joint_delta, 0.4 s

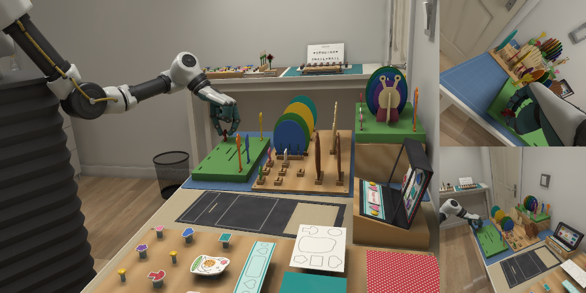R joints 22 4 74 -34 -82 53, 505 -371 44, -14 -13 -98, 54 -84 4, 14, tips 15 32 124, 24 61 126, 6 60 126, -10 43 59, -22 40 53. Torso joints 456. Base. Camera -284 -1228 383, 63 71 -31, 73 -68 -9

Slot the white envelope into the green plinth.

R508505541508460471499t500500500i500500500m500500500r500498506l501498505 B500500500
